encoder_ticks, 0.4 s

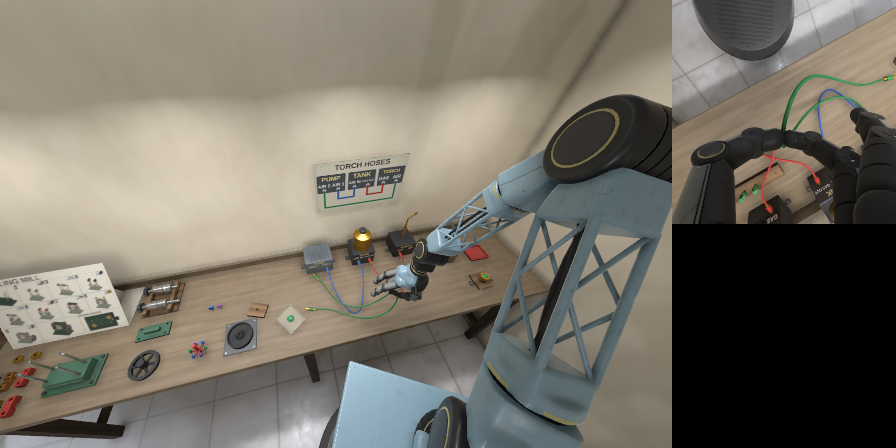R joints 14 38 23 131 -9 17 -75, 507 99 970, -8 19 -98, 3 98 19, 0, tips 0 -12 159, 30 95 176, 0 8 161, -30 94 176. Torso joints 660. Base. Head 15 45. Camera 19 225 1814, 68 19 -71, 27 -96 0
2211,2481,2308,3542,1944,2243,1190,0,0,-12,159,30,95,176,0,8,161,-30,94,176,660,0,0,2048,2223,2559

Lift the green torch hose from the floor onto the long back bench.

2224,2584,2260,3497,1905,2218,1168,0,0,0,151,30,94,176,0,-13,147,-30,94,176,660,0,0,2048,2223,2559
